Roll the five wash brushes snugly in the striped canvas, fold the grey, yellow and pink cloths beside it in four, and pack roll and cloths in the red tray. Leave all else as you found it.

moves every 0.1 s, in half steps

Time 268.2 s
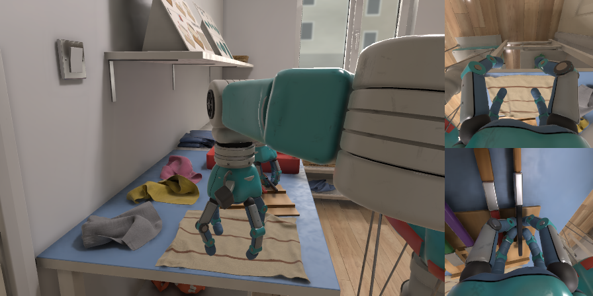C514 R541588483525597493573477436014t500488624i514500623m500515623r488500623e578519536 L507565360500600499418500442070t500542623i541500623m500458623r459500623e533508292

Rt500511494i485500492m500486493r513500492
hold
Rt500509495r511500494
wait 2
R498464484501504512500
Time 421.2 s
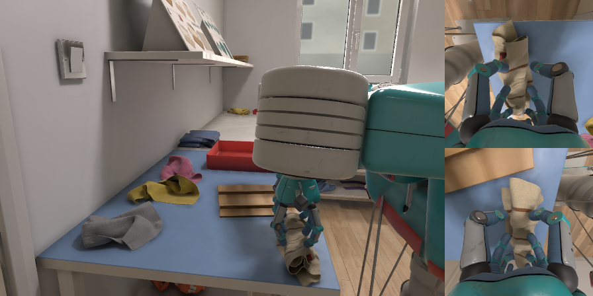C514 R544580416500600500557500418048t500468623i530500622m500529622r470500622e541520489 L538580389501600499418500442050t500533623i530500622m500470622r470500622e523512320

R498508504t500503500m500499501r501500501 L498510505t500497501i499500501m500502501r502500501
R497508501i497500500m500497500r503500500 L498508504t500500501i500500501m500499500r499500500
R498506499t500506498i491500497m500491497r509500497 L500506500t500496499i494500499m500505499r505500499
R500506500t500501500i497500499m500498499r503500499 L500506500t500498500i499500500m500501500r501500500
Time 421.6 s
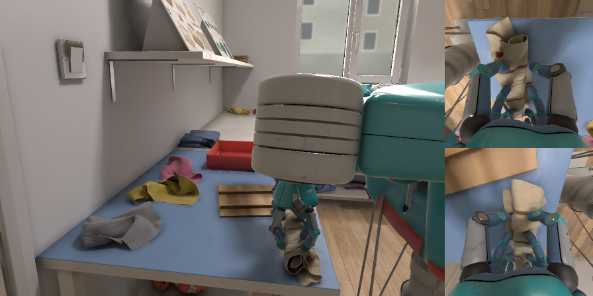C514 R543582417500600500557500418040t500472622i525500622m500525622r475500622e541522489 L538582390501600499418500442045t500530623i528500623m500472622r472500622e522513321

R500506500t500504499i493500498m500494498r507500498 L500506500t500495498i495500498m500505499r505500499
R497502501t500499502i504500502m500504502r495500502 L497504501t500493498i491500497m500509498r509500498
R493500501t500499501m500504502 L493502501t500500501i502500501m500499501r499500501
R488498503 L488500503t500502501
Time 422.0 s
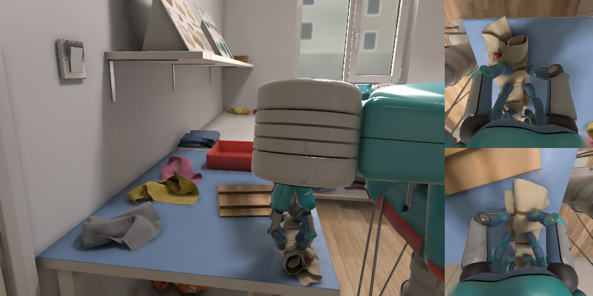C514 R542583417500600500557500418042t500472623i527500623m500527623r473500623e541522490 L536583390501600499418500442037t500526622i524500622m500476622r476500622e522514321

R483498503 L483498503i506500502
R483496503r499500500 L483496503
R483496503e501492503 L484496502
R483496503 L484496502
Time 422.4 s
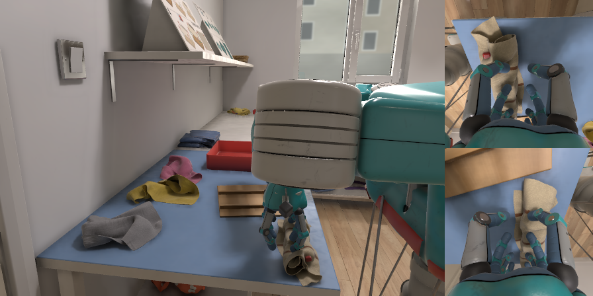C514 R538583418500600500557500418043t500472623i528500623m500528623r471500623e542522490 L533583391501600499418500442043t500528623i528500623m500472623r472500623e522514321

R483496503 L481496503
R483498503 L483498503
R483498503 L485498504
hold
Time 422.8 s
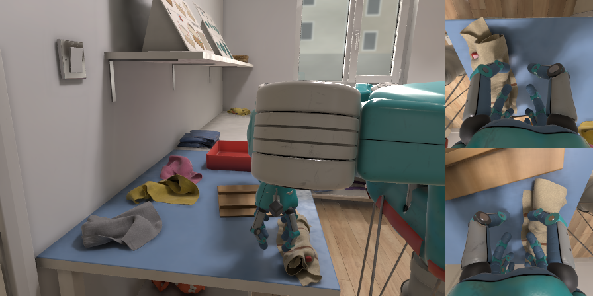C514 R534583418500600500557500418043t500472623i528500623m500528623r471500623e542521490 L529583391501600499418500442043t500528623i528500623m500472623r472500623e522515321

L497498501
hold
hold
R502488496 L505488498501500503500
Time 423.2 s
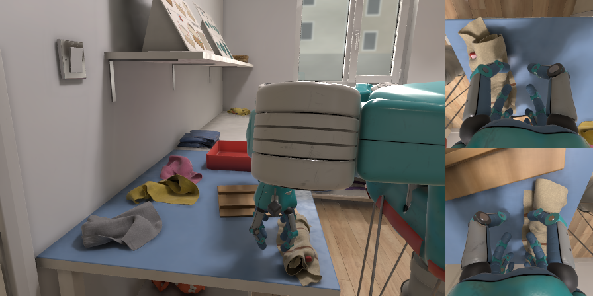C514 R534583418500600500557500418043t500472623i528500623m500528623r471500623e542521491 L529583391501600500418500442043t500528623i528500623m500472623r472500623e522515321

R505478494 L510478498
R517478492 L519478496
R529484493 L528484495
R536492492 L534490493
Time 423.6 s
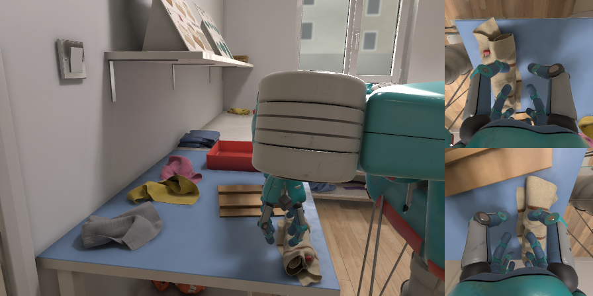C514 R538580417500600500557500418043t500472623i528500623m500528623r471500623e542519490 L533579390500600500418500442043t500528623i528500623m500472623r472500623e523513320

R536496492 L536494492
R532502492 L534502493
R526506496 L526506496e499498502
R519514497 L519514497
